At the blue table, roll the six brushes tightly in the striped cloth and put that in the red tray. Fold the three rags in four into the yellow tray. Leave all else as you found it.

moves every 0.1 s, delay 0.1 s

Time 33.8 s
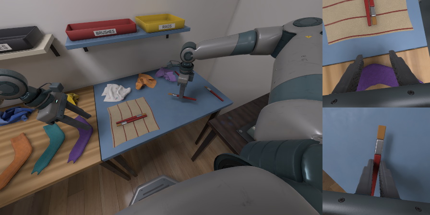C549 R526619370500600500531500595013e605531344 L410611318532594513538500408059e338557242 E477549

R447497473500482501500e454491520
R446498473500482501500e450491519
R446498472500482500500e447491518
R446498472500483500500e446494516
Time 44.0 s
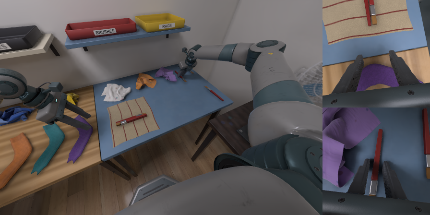C549 R537631448481588543591500541029e596548351 L410611318532594513538500408059e338557242 E477549

R500499499500500500495
hold
R500499499501500500495
hold
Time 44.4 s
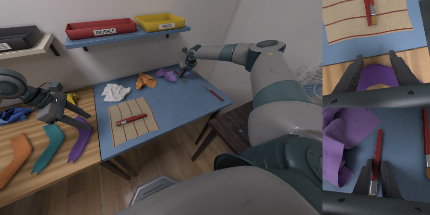C549 R537631448481588542591500541019e596548351 L410611318532594513538500408059e338557242 E477549

R500499499500500500495
hold
hold
hold
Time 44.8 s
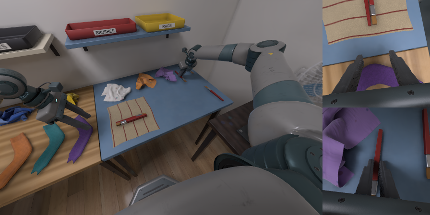C549 R537631448480588543591500541013e596548351 L410611318532594513538500408059e338557242 E477549

R500499499500500500496
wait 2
R502487495
R504476491e507486496
R505468487
R505469484
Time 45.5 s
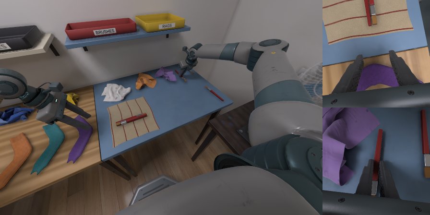C549 R538628447480588543591500541013e598546350 L410611318532594513538500408059e338557241 E477549

R504476481500498500500
R501483477500496500500
R496489471500493500500
R490491465500490500500
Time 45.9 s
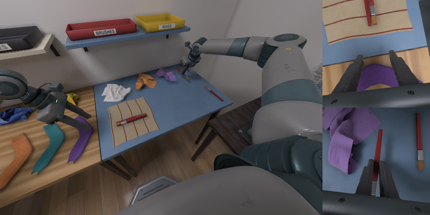C549 R539619441480588543590500543013e604542346 L410611318532594513538500408059e338557242 E477549

R485492459500486500500
R480492455500483500500e516498489
R476493451499481500500e512496491
R473494449499479500500
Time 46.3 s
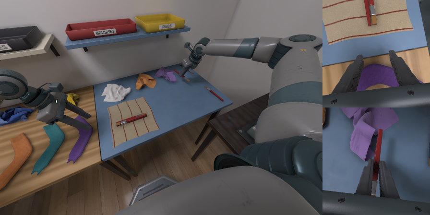C549 R534616427474588540582499557013e611541342 L410611318532594513538500408059e338557242 E477549

R470495447499478500500
R469495447499478500500
R467496448499478500500
R467497450499478500500e499498501
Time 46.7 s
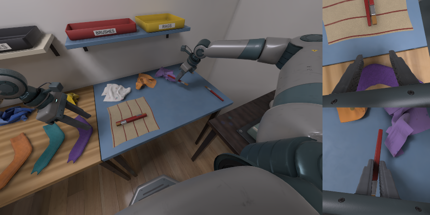C549 R524614409465588531565499576013e615540339 L410611318532594513538500408059e338557242 E477549

R468498453499479501500e494496504
R469498456499481501500
R470499460500482500500
R469499462500483500500
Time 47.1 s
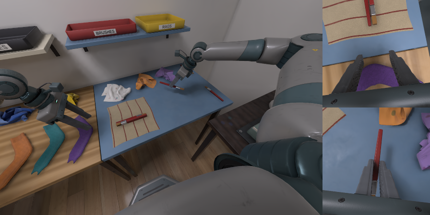C549 R512614392458588520543500590013e614540339 L410611318532594513538500408059e338557242 E477549

R469500464500483500500
R468500465499484500500
R467500465499484500500e478497514
R467499465499484501500e476496514
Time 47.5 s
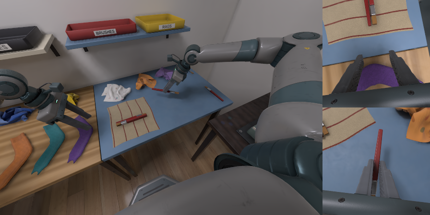C549 R501614379455588511523499597013e610539343 L410611318532594513538500408059e338557242 E477549

R466500465500483501500
R466500466500484500500
R466501467500484500500
R466501467500485500500
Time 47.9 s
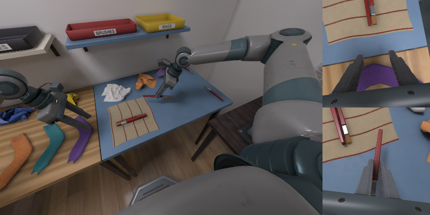C549 R489615367453588501503500600013e601538348 L410611318532594513538500408059e338557242 E477549

R466501468500485501500e466500515
R466501470500486501500e465498514
R467501471500487501500
R468502473500488500500
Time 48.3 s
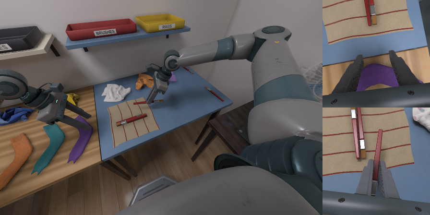C549 R476615356454588493484500599013e589538353 L410611318532594513538500408059e338557242 E477549

R469502474500490500500
R469503475500491500500
R469507476500492500500e463504510
R469511477500492500500e463505509
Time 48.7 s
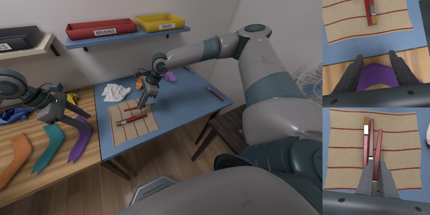C549 R464616347456589486471500596013e577538357 L411611318532594513538500408059e338557242 E477549

R473514480500494501500e466508507
R478516484500496501500e472509505
R487513490500498501500
R495511495
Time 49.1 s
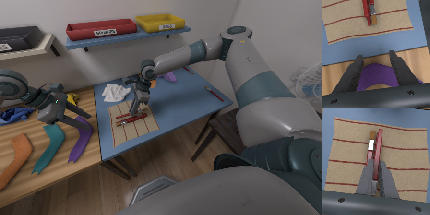C549 R454621340457588483463500593013e565540360 L411611318532594513538500408059e338557242 E477549

R500507499
R501506499
R501505499
R501504499
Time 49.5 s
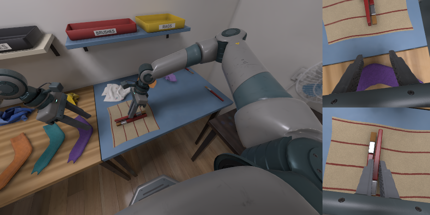C549 R452625338456588482462500593013e562542360 L411611318532594513538500408059e338557242 E477549

hold
hold
hold
hold
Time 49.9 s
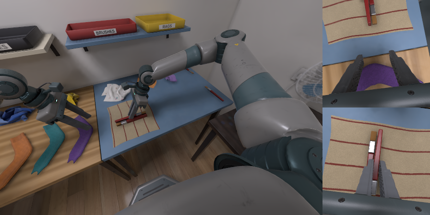C549 R453626338456588482462500593013e562542361 L411611318532594513538500408059e338557242 E477549

hold
R501499500
hold
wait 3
R501499499500500500511
